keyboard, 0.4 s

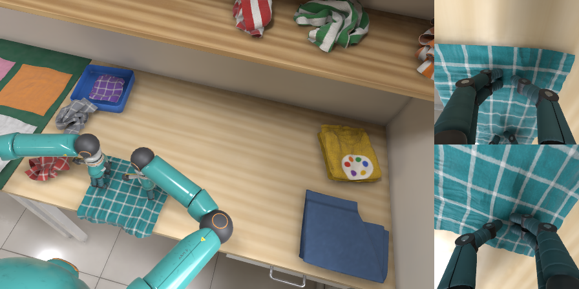R -181 1044 453, -1 100 1, -15 -1 99, 12, tips 0 -16 146, 12 14 146, -12 14 146. L -354 1044 489, -1 100 -2, 20 2 98, 12, tips 0 15 145, 12 -14 146, -12 -13 146. Base. Camera 1842, 5 84 53, 100 -6 0

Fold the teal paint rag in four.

R> d5 w24 x1 L> d5 w25 z4 middle 0 -1 0
